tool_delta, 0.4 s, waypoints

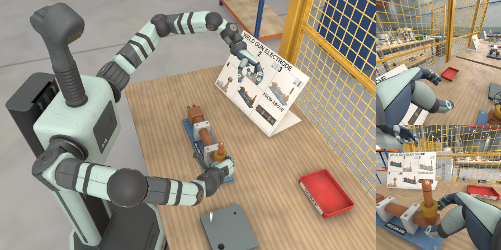R 92 929 690, -22 65 73, 96 0 29, 52, tips 12 8 105, 19 76 105, 6 70 105, -9 34 56. L 212 760 935, -15 68 -72, -98 -1 20, 49, tips 13 -8 104, 20 -70 106, 5 -71 105, -9 -34 56. Base. Camera 1909, -1 73 68, 100 2 0

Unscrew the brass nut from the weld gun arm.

R524526529502500499496t500500500i501491501m500500500r500500500 L498501499500500500501t500500500i500500500m500500500r500500500 B500500500
